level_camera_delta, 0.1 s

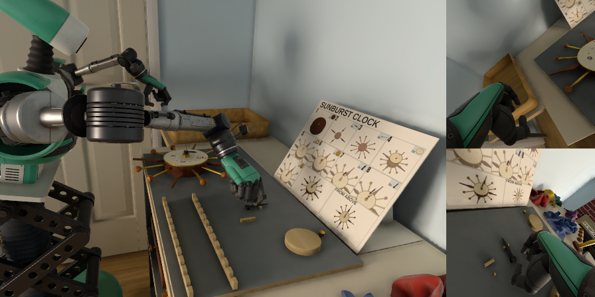R 73 423 736, -1 100 -1, 74 0 -67, 13, tips 17 27 106, 17 67 108, 6 43 74, -10 41 66, -22 39 60. L -261 290 1263, -1 100 1, -95 -1 -31, 13, tips 18 -27 107, 17 -67 108, 6 -44 74, -10 -40 66, -22 -39 59. Base. Camera 457, 1 34 94, 100 -3 0

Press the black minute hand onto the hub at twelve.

R505513502500499499501t500500500i499500500m499500500r500500499l500500500 L500500500500500500501t500500500i499500500m501500500r500500500l501500500 B500500500
